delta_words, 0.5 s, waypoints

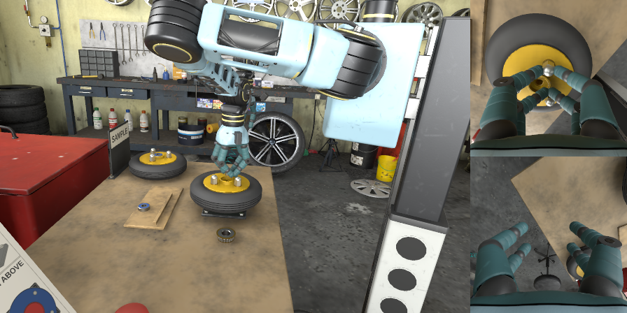R 37 256 1047, 0 100 0, -49 0 -87, 58, tips 18 -37 131, 19 37 131, -19 37 131, -19 -37 131. L 5 321 781, 1 100 0, 92 -1 38, 12, tips 18 14 130, 19 -14 131, -19 -6 128, -19 6 128. Base. Camera 426, 2 34 94, 100 -5 0

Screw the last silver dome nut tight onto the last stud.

R right 0 tipaway 0 open 1t500499500i500500500m500500500r500499500 L left 22 away 6 cw 74 close 12t500491497i500514494m500506497r500493497 B500500500
